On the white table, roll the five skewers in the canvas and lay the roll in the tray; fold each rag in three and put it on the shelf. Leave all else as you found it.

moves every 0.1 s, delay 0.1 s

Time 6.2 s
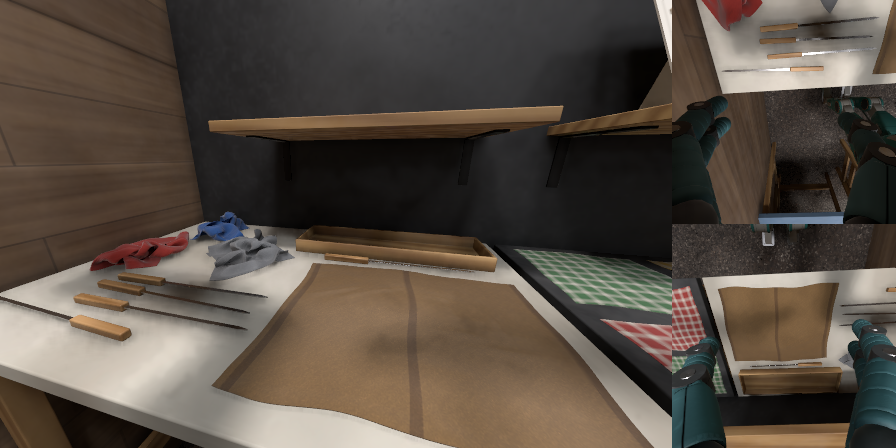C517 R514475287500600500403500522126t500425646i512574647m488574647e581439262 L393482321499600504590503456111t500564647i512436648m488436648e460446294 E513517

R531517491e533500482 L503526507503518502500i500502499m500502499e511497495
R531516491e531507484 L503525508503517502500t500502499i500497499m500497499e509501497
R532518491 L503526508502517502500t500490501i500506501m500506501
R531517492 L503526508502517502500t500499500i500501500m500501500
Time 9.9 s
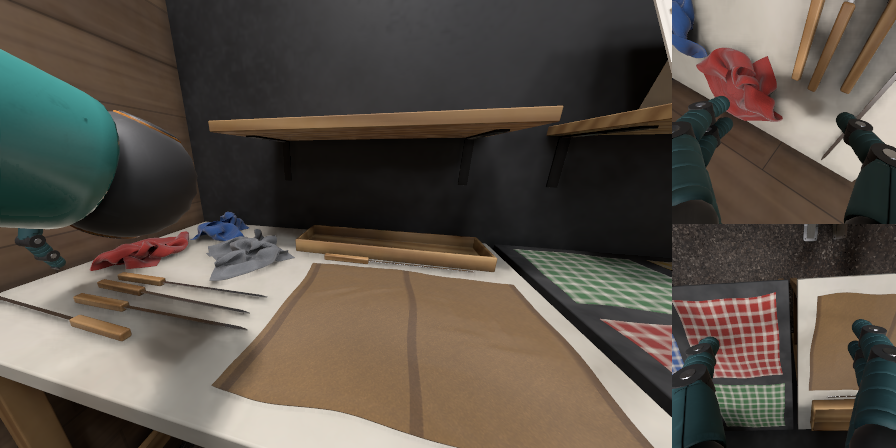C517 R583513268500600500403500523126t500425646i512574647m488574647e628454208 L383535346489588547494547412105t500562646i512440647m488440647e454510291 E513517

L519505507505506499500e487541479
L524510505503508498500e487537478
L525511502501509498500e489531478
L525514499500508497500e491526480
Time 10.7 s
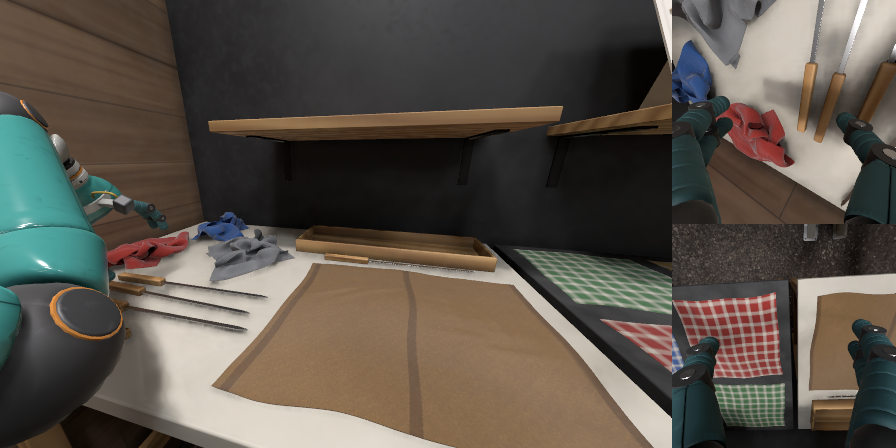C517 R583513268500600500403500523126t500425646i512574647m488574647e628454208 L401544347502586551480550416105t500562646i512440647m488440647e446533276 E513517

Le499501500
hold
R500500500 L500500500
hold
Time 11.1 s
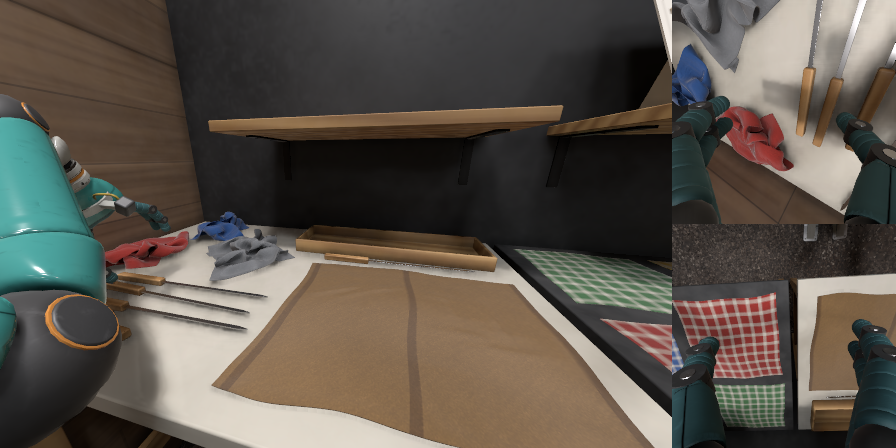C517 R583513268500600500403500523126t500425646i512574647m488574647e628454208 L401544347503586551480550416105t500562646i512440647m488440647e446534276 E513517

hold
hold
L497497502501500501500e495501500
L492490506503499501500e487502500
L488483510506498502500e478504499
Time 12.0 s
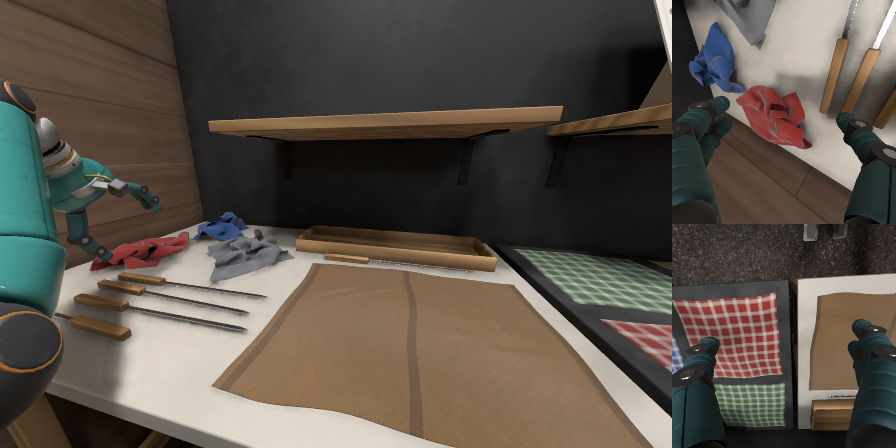C517 R583513268500600500403500523126t500425646i512574647m488574647e628455208 L394531355496578562481561423105t500562646i512440647m488440647e427536274 E513517

L502483509505502501500e446500486
L508493505502503500500e445497483
L512506499497504499500e446493481
L513516494494504498500e451489480
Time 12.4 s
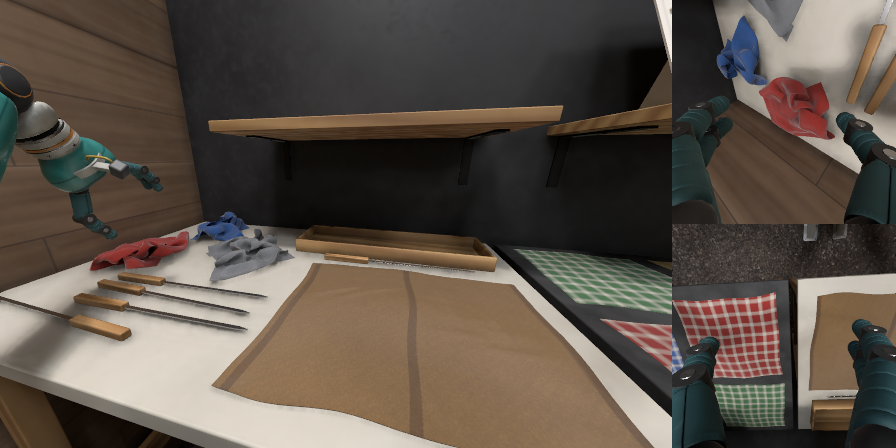C517 R583513268500600500403500523126t500425646i512574647m488574647e628454208 L396527357497576565478562425105t500562646i512440647m488440647e403535267 E513517

L513524488491502497500e456487480
L510528484489501497500e462487482
L507527483489500497500e469487485
L504523485491500497500e477489488
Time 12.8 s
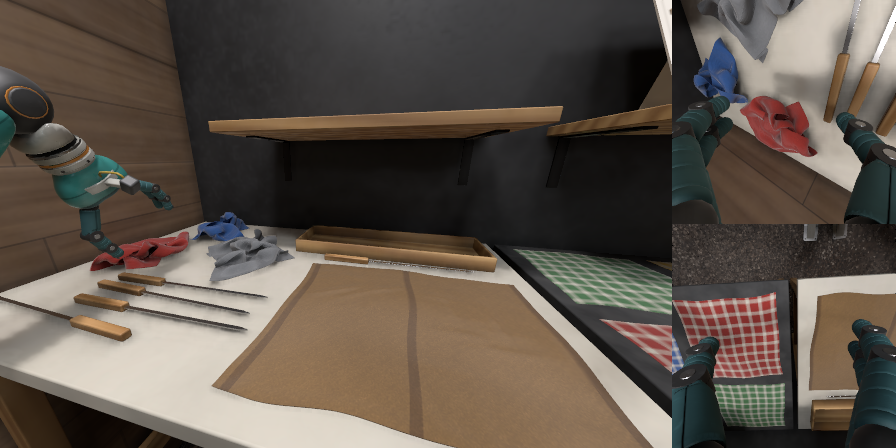C517 R583513268500600500403500523126t500425646i512574647m488574647e628455208 L400538351500585553478552417105t500562646i512440647m488440647e386529259 E513517

L501516489494500498500e486493492
L500508494497500499500e493496496
L501502498
hold
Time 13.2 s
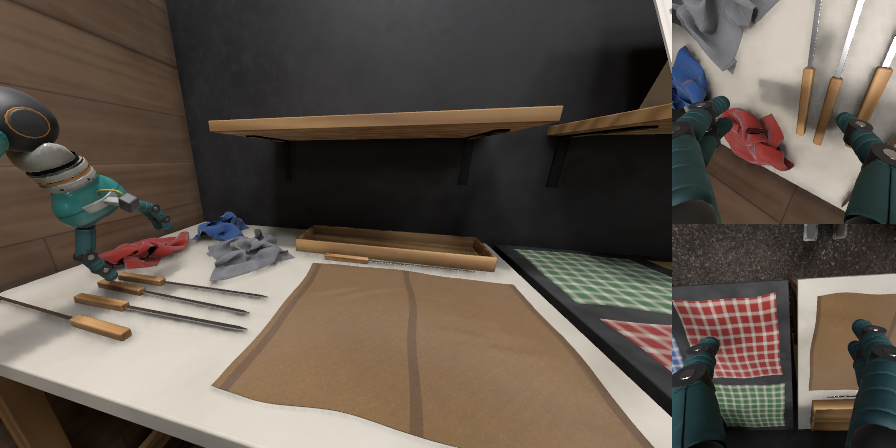C517 R583513268500600500403500523126t500425646i512574647m488574647e628454208 L401544347502589546480546413105t500562646i512440647m488440647e382527257 E513517

hold
hold
hold
L503500501499501500500
L509500503498503500500e498493507
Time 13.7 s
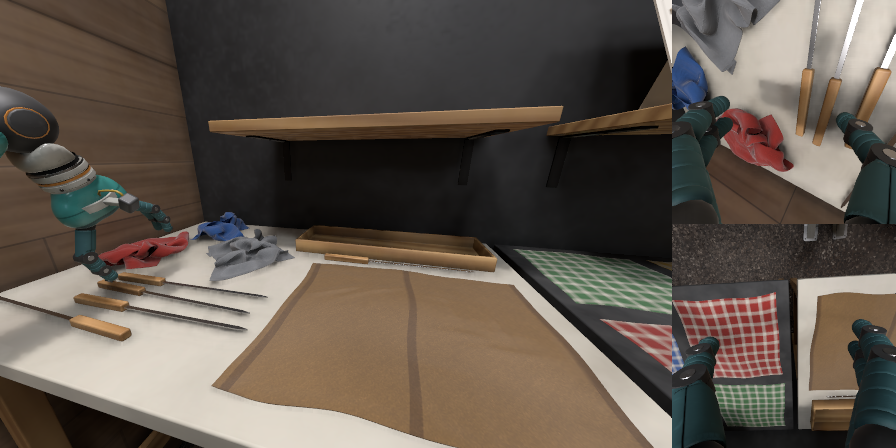C517 R583513268500600500403500523126t500425646i512574647m488574647e628454208 L402544347503589546479545413105t500562646i512440647m488440647e382527257 E513517

L516500505496506500500e495486510
L519501505495507501500e494481513
L521501503494508501500e493477515
L519504501491508501500e492474516
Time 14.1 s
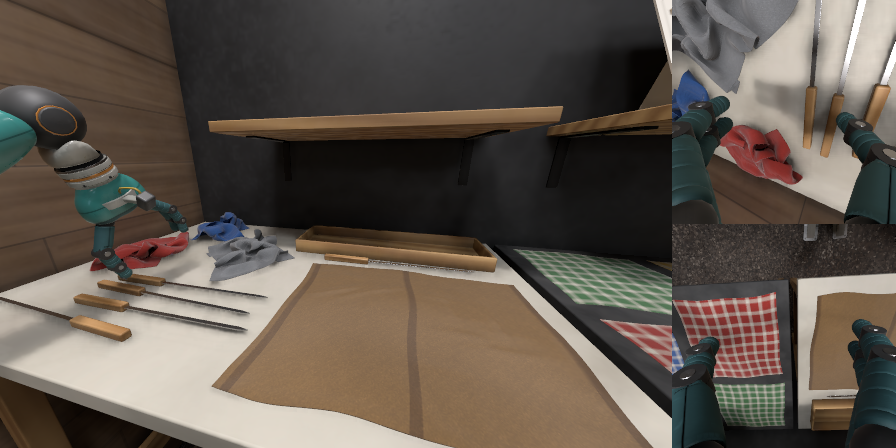C517 R583513268500600500403500523126t500425646i512574647m488574647e628454208 L410544349506592539470539413105t500562646i512440647m488440647e380519262 E513517

L515504499490507501500e492469517
L508504497489505501500e491466515
L500504494488502502500e491464513
L492504492488499502500e491465510
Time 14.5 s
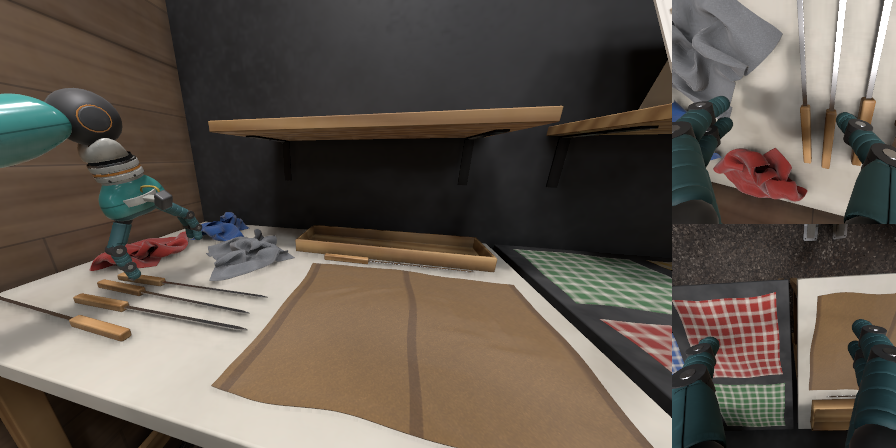C517 R583513268500600500403500523126t500425646i512574647m488574647e628454208 L414546347505597522462522410105t500562646i512440647m488440647e376505269 E513517

L485502492489497502500e492465507
L480501491489495502500e493469504
L478498492491493501500e493470502
L478498492493493501500e493475500
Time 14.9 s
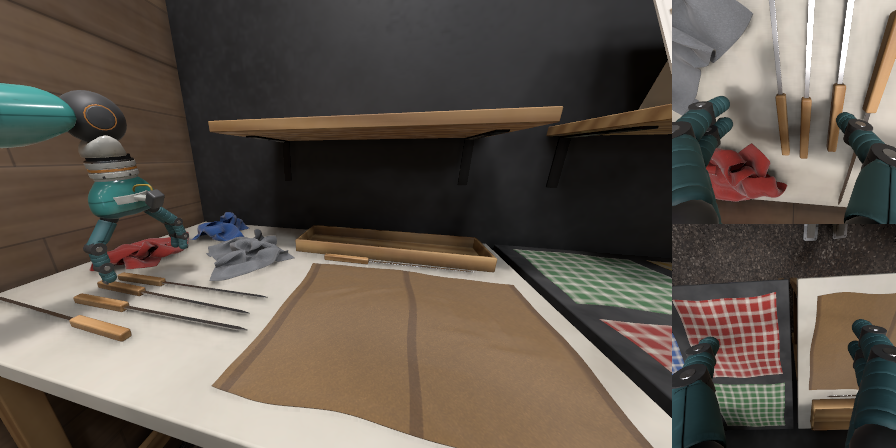C517 R583513268500600500403500523126t500425646i512574647m488574647e628455208 L404547342501600505470505405105t500562646i512440647m488440647e373490271 E513517

L480496493494493501500e495479499
L485498495496494501500e497486499
L490498497498497500500e498491499
L496500498499499500500
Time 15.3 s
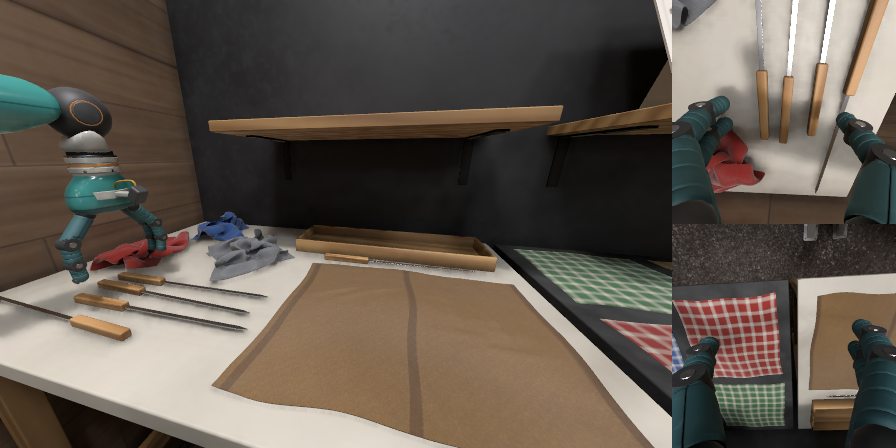C517 R583513268500600500403500523126t500425646i512574647m488574647e628454208 L398546340500600500477500403105t500562646i512440647m488440647e371483271 E513517

hold
hold
L500500500
Lt500497500i500502500m500502500
L500503500t500495500i500503500m500503500
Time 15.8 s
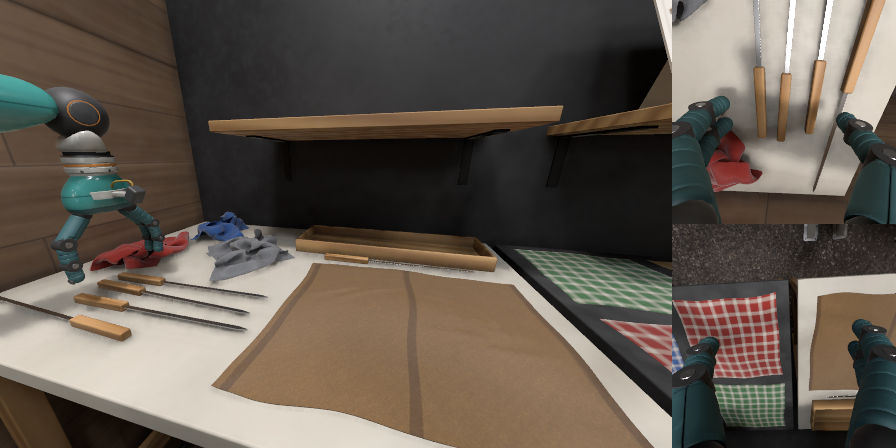C517 R583513268500600500403500523126t500425646i512574647m488574647e628454208 L398546340500600500477500403103t500561646i512440647m488440647e371483271 E513517

L500507500t500498500i500501500m500501500
L500513500t500495501i500503501m500503501
L499518501t500501500i500501500m500501500
L499521501t500497500i500504500m500504500
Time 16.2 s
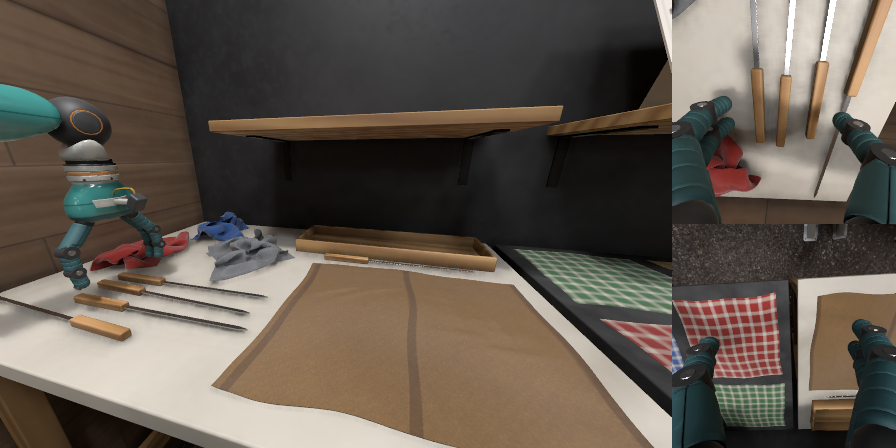C517 R583513268500600500403500523126t500425646i512574647m488574647e628454208 L398551340500600500477500403098t500557646i512443647m488443647e371486271 E513517

L499520500t500491501i500508501m500508501
L499516500t500501500i500499500m500499500
L499510500
L500507500t500506499
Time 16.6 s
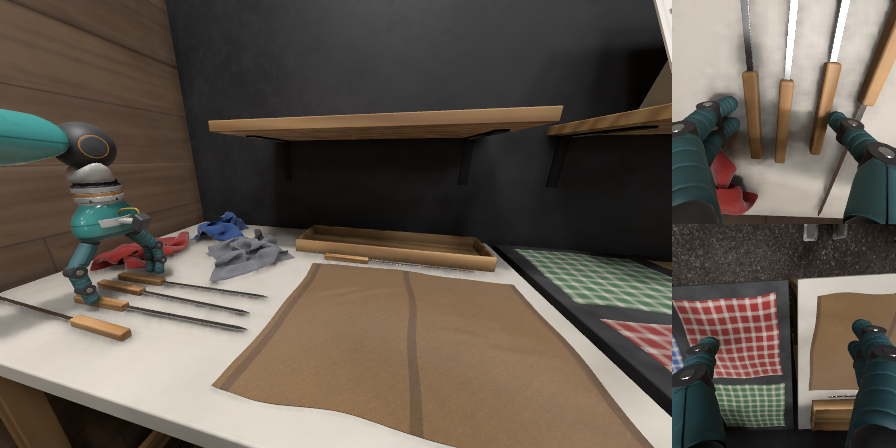C517 R583513268500600500403500523126t500425646i512574647m488574647e628454208 L398558340500600500477500403097t500557646i512444647m488444647e372489271 E513517

L500508500t500503499
L500506500
L500503500
L500501500t500499500
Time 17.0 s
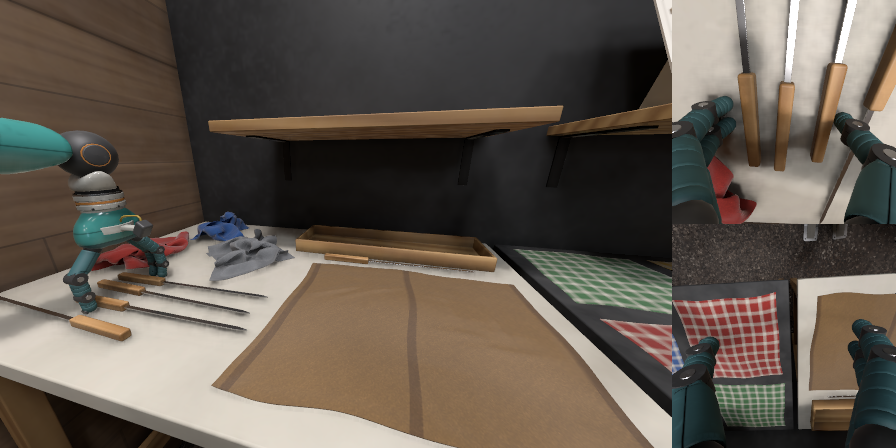C517 R583513268500600500403500523126t500425646i512574647m488574647e628454208 L398560340500600500477500403100t500559645i512443647m488443647e372490271 E513517

Lt500499500
hold
Li500500499
Lt500497500i500501499m500501499
Lt500495501i500504500m500504500
L501500500t500495500i500506500
L503500500i500506500m500505500
L504500500t500497500i500505500m500505500
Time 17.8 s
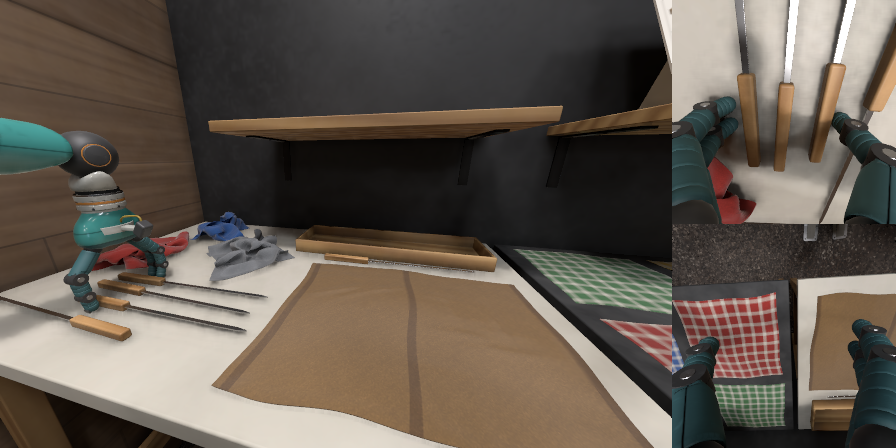C517 R583513268500600500403500523126t500425646i512574647m488574647e628454208 L399560340500600500477500403091t500555645i512448646m488446647e373490271 E513517

L504500499t500498500i500506500
L504500499t500498500i500506500m500505500
L503500499t500497500i500506500m500505500
Lt500496500i500506500m500505500
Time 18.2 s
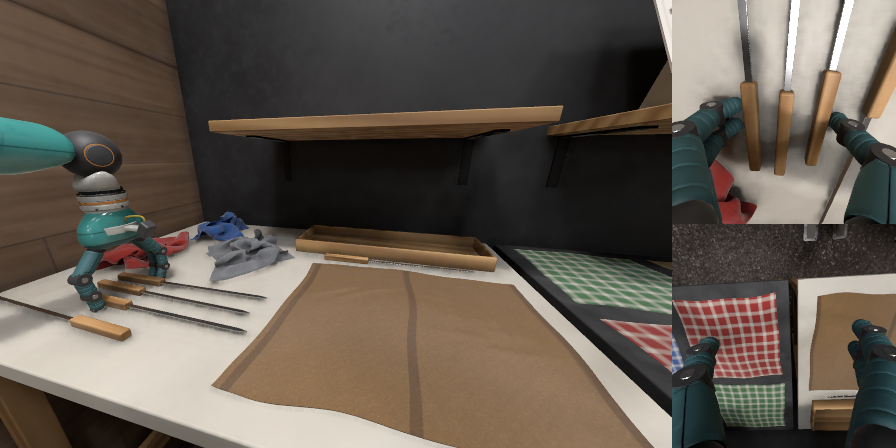C517 R583513268500600500403500523126t500425646i512574647m488574647e628454208 L400560340500600500477500403083t500552645i512454646m488452647e373490271 E513517

L501500500t500496500i500505500m500505500
Lt500496500i500505500m500505500
Lt500496500i500505500m500505500
Lt500496500i500505500m500505500
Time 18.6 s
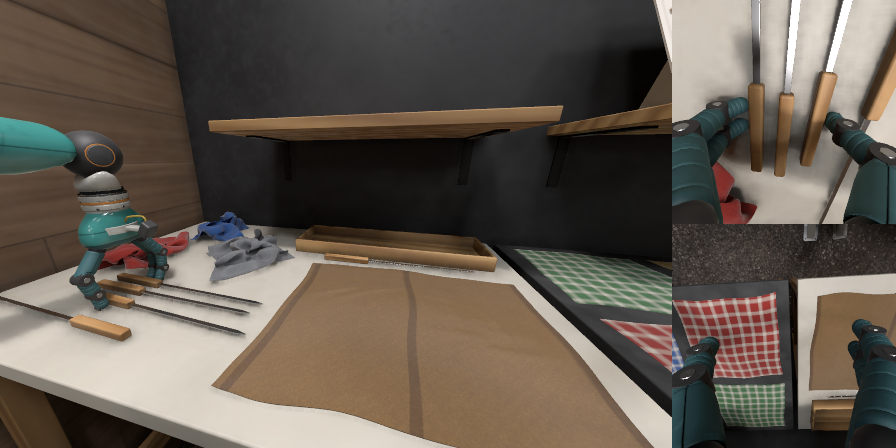C517 R583513268500600500403500523126t500425646i512574647m488574647e628454208 L401560340500600500477500403072t500547645i512460646m488457647e373490271 E513517

Lt500496500i500505500m500505500
Lt500496500i500505500m500505500
Lt500495500i500505500m500505500
Lt500495500i500505500m500505500
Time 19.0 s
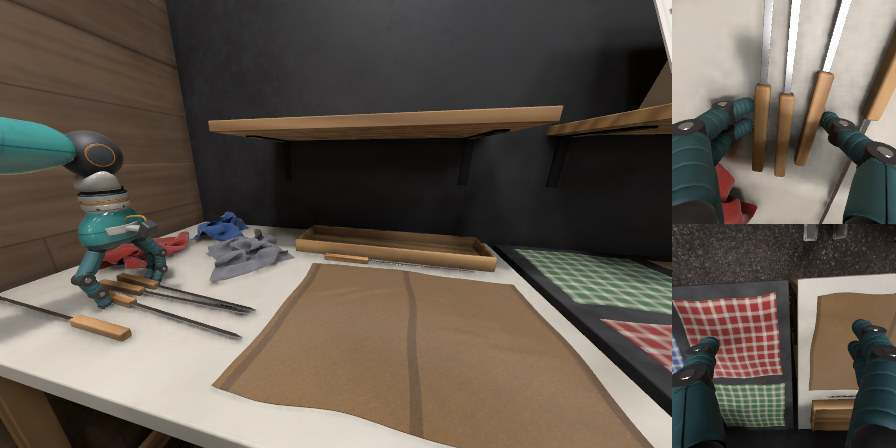C517 R583513268500600500403500523126t500425646i512574647m488574647e628454208 L401560340500600500477500403062t500542645i512465646m488463647e373490271 E513517

Lt500495500i500505500m500505500
Lt500495500i500505500m500505500
Lt500495500i500505500m500505500
Lt500495500i500505500m500505500
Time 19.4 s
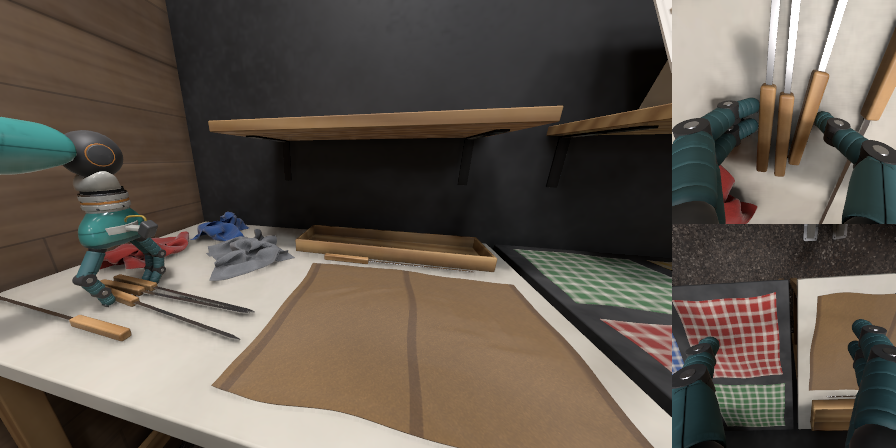C517 R583513268500600500403500523126t500425646i512574647m488574647e628454208 L401560340500600500477500403052t500537645i512470646m488468647e373490271 E513517

Lt500495500i500505500m500505500
Lt500495500i500505500m500505500
Lt500495500i500505500m500505500
Lt500495500i500505500m500505500
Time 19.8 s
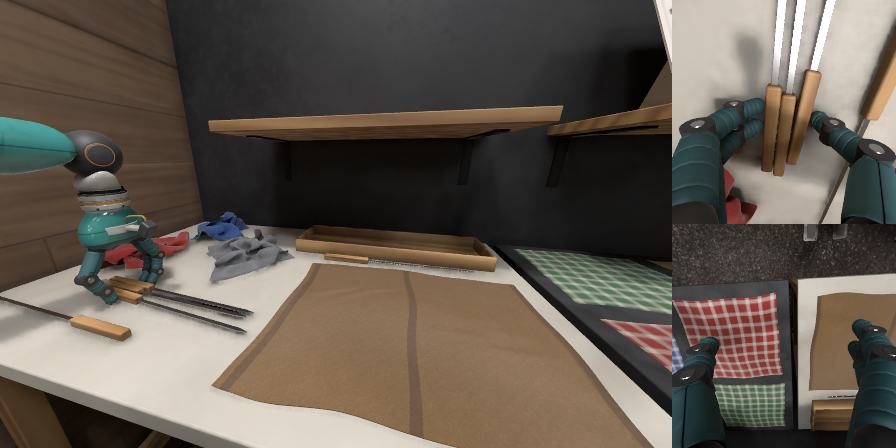C517 R583513268500600500403500523126t500425646i512574647m488574647e628454208 L400560340500600500477500403042t500533645i512475647m488473647e373490271 E513517

Lt500495500i500505500m500505500
Lt500501500i500499500m500502500
Lt500495499i500504499m500504499
Lt500489497i500508497m500508497
Lt500483495i500512496m500511496
Lt500484496i500511497m500511497
Lt500484496i500511497
hold
